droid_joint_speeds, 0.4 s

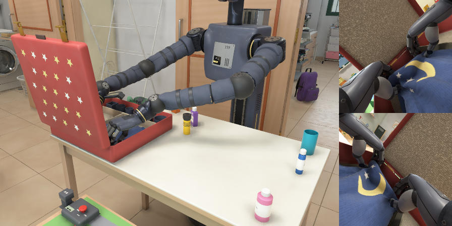R joints 64 16 -56 42 89 -32 -40, 792 -93 36, 33 26 -91, 71 57 42, 19, tips 15 32 124, 21 67 124, 4 66 125, -13 64 122, -27 66 109. L joints 77 17 -96 65 20 -38 77, 761 37 35, 41 -9 -91, -89 18 -42, 16, tips 15 -35 123, 21 -66 124, 4 -66 125, -13 -64 122, -28 -66 109. Torso joints 584. Base. Camera 1171 861 533, -59 -71 -38, -77 64 0

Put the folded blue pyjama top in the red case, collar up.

[0.03, 0.01, -0.01, 0.02, -0.02, -0.02, 0.05, 0.96, 0.000, 0.006, 0.000, 0.000, -0.006, 0.000, 0.000, -0.003, -0.001, 0.000, -0.004, 0.000, 0.000, -0.003, 0.000, 0.03, 0.00, 0.00, 0.02, 0.03, -0.02, -0.03, 0.93, 0.000, 0.006, 0.005, 0.000, 0.000, 0.002, 0.000, 0.000, 0.000, 0.000, 0.000, 0.000, 0.000, 0.000, 0.000, 0.000, 0.000, 0.000, 0.000]
